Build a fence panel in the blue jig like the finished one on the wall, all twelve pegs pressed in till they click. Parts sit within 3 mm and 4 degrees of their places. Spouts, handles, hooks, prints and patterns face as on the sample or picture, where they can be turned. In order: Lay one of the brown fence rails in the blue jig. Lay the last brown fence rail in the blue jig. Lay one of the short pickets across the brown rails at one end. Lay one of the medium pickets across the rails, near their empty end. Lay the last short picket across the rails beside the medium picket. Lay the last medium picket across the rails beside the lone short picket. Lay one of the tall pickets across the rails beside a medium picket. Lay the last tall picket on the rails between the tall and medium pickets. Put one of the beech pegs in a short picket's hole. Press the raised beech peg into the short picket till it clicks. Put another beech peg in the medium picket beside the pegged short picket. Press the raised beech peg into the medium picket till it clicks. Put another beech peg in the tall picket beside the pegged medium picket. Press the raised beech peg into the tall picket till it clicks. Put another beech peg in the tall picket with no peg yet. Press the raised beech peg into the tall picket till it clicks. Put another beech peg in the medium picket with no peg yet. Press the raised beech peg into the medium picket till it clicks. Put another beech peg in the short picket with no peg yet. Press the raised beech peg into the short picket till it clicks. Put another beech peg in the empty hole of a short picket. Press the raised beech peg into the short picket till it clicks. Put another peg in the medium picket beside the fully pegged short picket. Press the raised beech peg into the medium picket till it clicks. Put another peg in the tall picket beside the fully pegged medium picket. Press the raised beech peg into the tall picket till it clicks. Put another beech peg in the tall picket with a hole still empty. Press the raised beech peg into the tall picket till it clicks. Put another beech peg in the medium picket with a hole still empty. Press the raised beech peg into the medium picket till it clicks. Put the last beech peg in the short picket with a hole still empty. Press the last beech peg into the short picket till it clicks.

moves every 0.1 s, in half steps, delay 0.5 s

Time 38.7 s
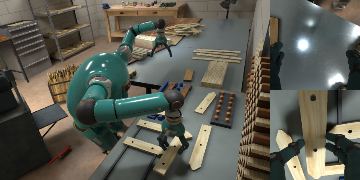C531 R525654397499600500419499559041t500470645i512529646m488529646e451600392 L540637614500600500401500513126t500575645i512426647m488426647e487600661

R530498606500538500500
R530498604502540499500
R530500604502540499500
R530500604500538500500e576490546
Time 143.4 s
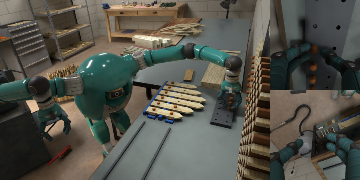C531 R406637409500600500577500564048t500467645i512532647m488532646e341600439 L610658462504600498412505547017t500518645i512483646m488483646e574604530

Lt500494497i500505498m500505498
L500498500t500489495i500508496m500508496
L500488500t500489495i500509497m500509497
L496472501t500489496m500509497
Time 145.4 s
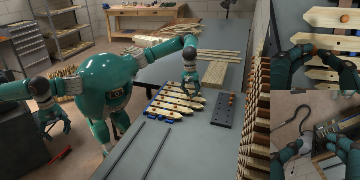C531 R406637409500600500577500564048t500467645i512532647m488532646e340600439 L562647483505600497412506547007t500512645i512488646m488488646e575594557

hold
hold
L503510501
L503520503498500501500
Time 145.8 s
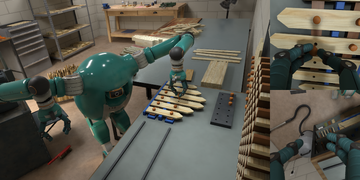C531 R406637409500600500577500564048t500467645i512532647m488532646e340600439 L549649488505600497412506547007t500512645i512488646m488488646e575594559

L503526501
L500526500498500501500
L500526500e501504504
L500524500t500493497i500506498m500507498e501502502
L501516502t500498499i500502499m500502499e500502500
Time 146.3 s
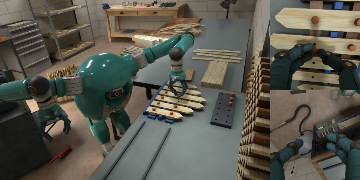C531 R406637409500600500577500564048t500467645i512532647m488532646e340600439 L549650488505600497412506547007t500512645i512488646m488488646e575594559

Lt500501500i500499500m500499500
L500508500t500502500i500498500m500497500
L500506500t500503500i500497500m500496500
Lt500504500i500496500m500496500
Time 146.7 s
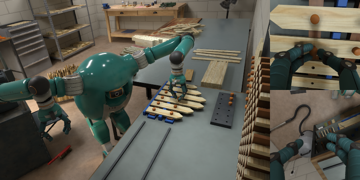C531 R406637409500600500577500564048t500467645i512532647m488532646e340600439 L549655488504600496412506547007t500512645i512488646m488488646e575596560

Lt500505500i500494500m500495500
hold
L500498500i500497500
L502484499501500504500
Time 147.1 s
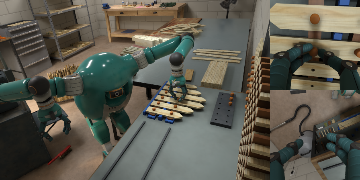C531 R406637409500600500577500564048t500467645i512532647m488532646e340600439 L549657488504600495412506546011t500514645i512486646m488486646e575596560

L504468499505500507500
L513464491508500510500
L524472484509500512500
L526488484509500512500
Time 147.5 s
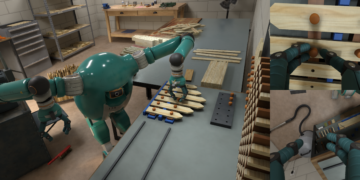C531 R406637409500600500577500564048t500467645i512532647m488532646e340600439 L549657488504600496412506547020t500519645i512481646m488481646e575596560

L521506488508500510500
L512520493
L504530499
L500538500500500500500
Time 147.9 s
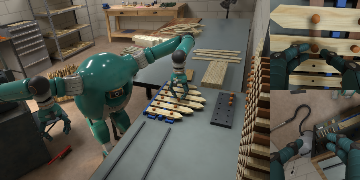C531 R406637409500600500577500564048t500467645i512532647m488532646e341600439 L550652488500600499412500547022t500520645i512480646m488480646e575595559

L500542500t500502501e502506499
L500534500
Lt500504503
L502528499t500505504
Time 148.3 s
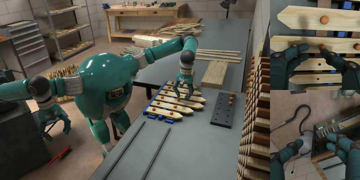C531 R406637409500600500577500564048t500467645i512532647m488532646e341600439 L555652485492600504412491546022t500520645i512480646m488480646e576596555

Lt500506505
L502526499
L502514499t500507505
L506502498t500508505
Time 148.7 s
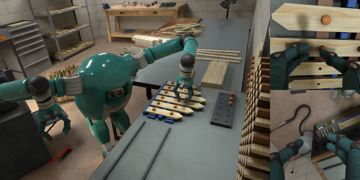C531 R405637409500600499577500564048t500467645i512532647m488532646e341600439 L554656485492600504412491547020t500517643i512480646m488480646e576597555

L522486496
L540472493498500494500t500507503
L568470487495500493500t500500499
L589482481495500493500t500497498
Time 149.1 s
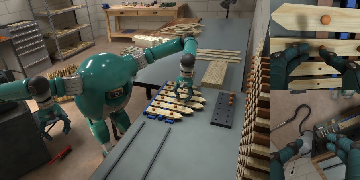C531 R405637409500600500577500564048t500467645i512532647m488532646e341600439 L554656485491599505412490547020t500517644i512480646m488480646e576597555

L600494481495500493500t500496497
L602500480495500493500
L602500480497500493500e501504480
L602500480497500493500e499498475
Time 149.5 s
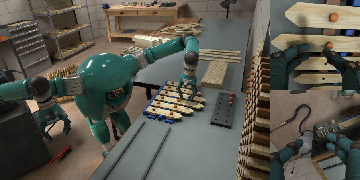C531 R406637409500600500577500564048t500467645i512532647m488532646e341600439 L561652484493600504412492547028t500525648i512480646m488480646e576596555

L602500480495500491500
L602502480495500491500
L597508480497500493500
L585512482497500493500
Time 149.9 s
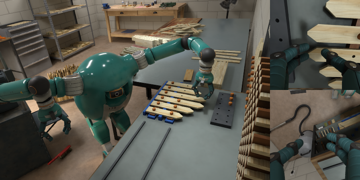C531 R406637409500600500577500564048t500467645i512532647m488532646e340600439 L583650480497600501412497547024t500521645i512480646m488480646e576598554

L556524489
L528534494t500497500i500503500m500503500
L509534496t500496500i500504500m500504500
L502528499
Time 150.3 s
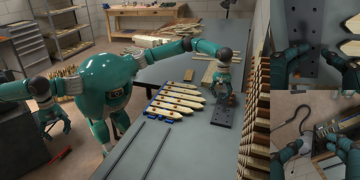C531 R406637409500600500577500564048t500467645i512532647m488532646e340600439 L605651476502600498412502547024t500521645i512480646m488480646e576599547

L500516500t500496500i500504500m500504500
L500508500t500496500i500504500m500504500
L500502500t500496500i500504500m500504500
Lt500496500i500504500m500504500
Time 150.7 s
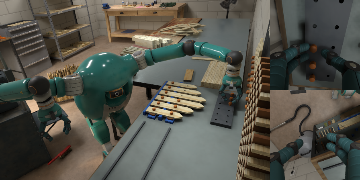C531 R406637409500600500577500564048t500467645i512532647m488532646e340600439 L615657473504600497412505547021t500520645i512481646m488481646e576602540

Lt500501500i500499500m500499500
Lt500496498i500503499m500503499
L500498500t500491496i500506497m500507497
L500486500t500487494i500509496m500510496
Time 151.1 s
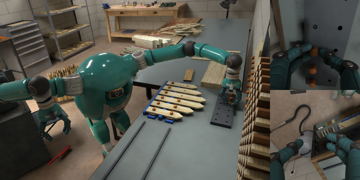C531 R406637409500600500577500564048t500467645i512532647m488532646e340600439 L616660473504600497412505546012t500515645i512486646m488486646e576604540

L498472501t500489495
L484458508t500490496i500508497
L466452517
L437458531
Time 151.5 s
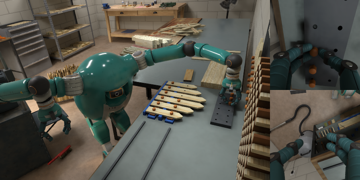C531 R406637409500600500577500564048t500467645i512532647m488532646e340600439 L616660473504600497412505546010t500514645i512487646m488487646e576604540

L415474541
L404488546
L400496547e494488569
L400500547e491488561
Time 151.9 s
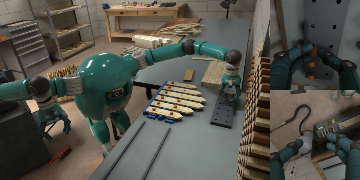C531 R406637409500600500577500564048t500467645i512532647m488532646e340600439 L613653475504600497412505546007t500512644i512488646m488488646e576602541

L402500546e490490553
L405500547
L403500548
L406502545
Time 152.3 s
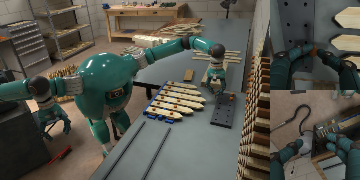C531 R406637409500600500577500564048t500467645i512532647m488532646e340600439 L595647483505600497412506547007t500512644i512488646m488488646e576598555

L413504542503500501500
L435506532
L459506520
L482506509
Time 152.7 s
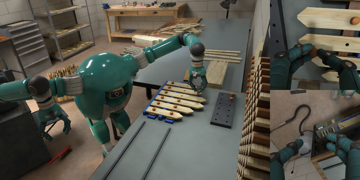C531 R406637409500600500577500564048t500467645i512532647m488532646e340600439 L574647494506600497412507546007t500512644i512488646m488488646e574596568

L496502501
hold
L499500498
L500502500
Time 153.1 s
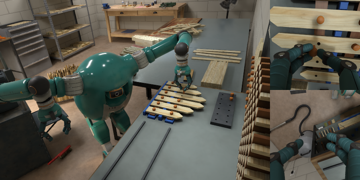C531 R406637409500600500577500564048t500467645i512532647m488532646e340600439 L558648502506600497412507547007t500512644i512488646m488488646e572596575

L500510500501500502500
L500520500503500503500
L500528500
L500530500
L500528500
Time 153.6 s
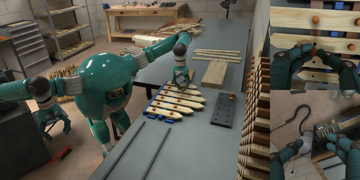C531 R406637409500600500577500564048t500467645i512532647m488532646e340600439 L556648502506600498412506547006t500512644i512488646m488488646e572596575

L500522500t500493498i500507498m500506498
L498516501t500498499i500502499m500502499
L500510500t500501500i500499500m500499500
Lt500502500i500497500m500497501
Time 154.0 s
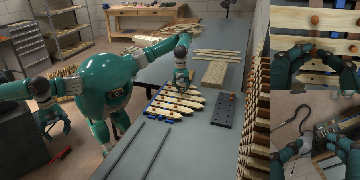C531 R406637409500600500577500564048t500467645i512532647m488532646e340600439 L556652502504600499412504547006t500512644i512488646m488488646e573597575

Lt500503500i500496500m500496501
Lt500503500i500496500m500496501
Lt500503500m500496500
Li500499500m500498500
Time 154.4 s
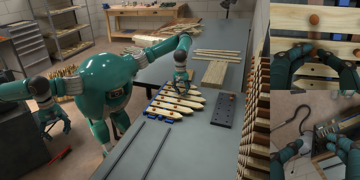C531 R406637409500600500577500564048t500467645i512532647m488532646e340600439 L556657502505600499412504547007t500512644i512488646m488489645e573597575

L500496500501500502500t500502500i500499500m500498500
L500482500501500504500t500502500i500499500m500498500
L504468499503500507500t500503501
L514466492504500511500i500499501
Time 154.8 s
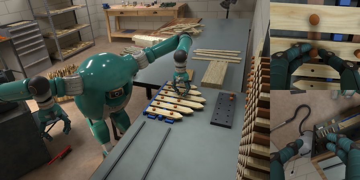C531 R406637409500600500577500564048t500467645i512532647m488532646e340600439 L556657502504600499412504547014t500515645i512484646m488485646e573598575

L525472486506500510500
L525488486506500510500e502492484
L522504489504500509500
L512520493502500506500
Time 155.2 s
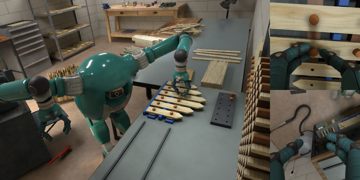C531 R406637409500600500577500564048t500467645i512532647m488532646e340600439 L556656502503600500412503547019t500518645i512482646m488482646e573597575

L504532499
L500538500
L500542500
L500534500
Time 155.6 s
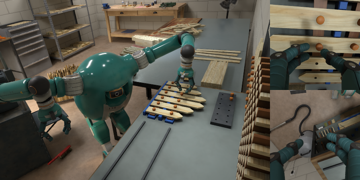C531 R406637409500600500577500564048t500467645i512532647m488532646e340600439 L560650500494600504412493547022t500520646i512481647m488481646e573596572

L500530500t500503502
hold
Lt500505504
L502526499t500505504
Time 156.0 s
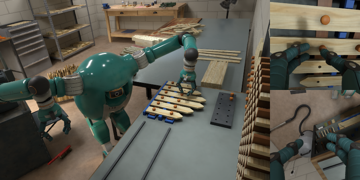C531 R406637409500600500577500564048t500467645i512532647m488532646e341600439 L562655500492600505412490547021t500520645i512481647m488481646e574597571

L504514499t500506505
L506500498
L521486494499498496500t500506504
L539472489498498494500
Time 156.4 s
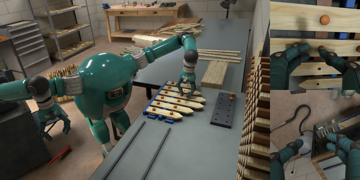C531 R405637409500600500577500564048t500467645i512532647m488532646e340600439 L561656500491599505412489547019t500518643i512481647m488481646e574598571

L566472483495500493500t500500499
L588484479495500493500t500497498
L600494476495500493500
L598498475495500493500
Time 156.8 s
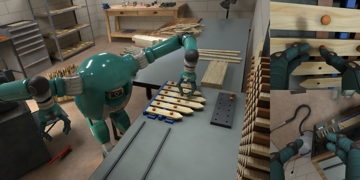C531 R406637409500600500577500564048t500467645i512532647m488532646e340600439 L562655499491599505412489547022t500520646i512481647m488481646e574598570

L599500475497500493500t500499499e504498466
L601500474496500491500
L601500474496500491500
L600504476496500491500
